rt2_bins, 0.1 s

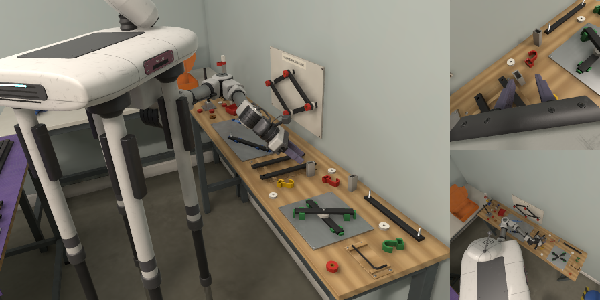R 336 -489 89, 14 -73 -67, -98 -20 2, 42. Base. Camera -767 -731 723, 80 38 -47, 39 -92 -9

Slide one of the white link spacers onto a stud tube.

0 117 113 129 128 128 135 157 128 128 128
